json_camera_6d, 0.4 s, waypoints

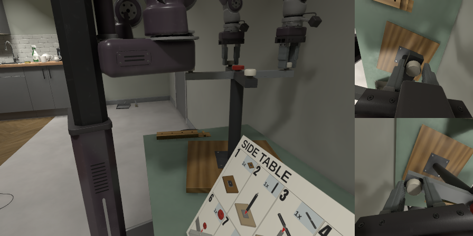R 387 -188 770, 3 95 31, -88 17 -45, 40. L 228 -241 941, 4 95 32, 99 -8 13, 40. Base. Camera 478, -4 -95 -32
{"right": {"position": [0.387, -0.188, 0.770], "rotation": [0.478, 0.259, -0.839, -0.878, 0.170, -0.448], "gripper": 0.040}, "left": {"position": [0.228, -0.241, 0.941], "rotation": [-0.146, -0.308, 0.940, 0.988, -0.084, 0.127], "gripper": 0.040}, "base": [0.000, 0.000, 0.000]}

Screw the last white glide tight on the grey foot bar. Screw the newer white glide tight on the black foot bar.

{"right": {"position": [0.388, -0.189, 0.769], "rotation": [0.477, 0.266, -0.838, -0.879, 0.173, -0.445], "gripper": 0.028}, "left": {"position": [0.228, -0.242, 0.941], "rotation": [-0.153, -0.308, 0.939, 0.987, -0.085, 0.133], "gripper": 0.028}, "base": [0.000, 0.000, 0.000]}
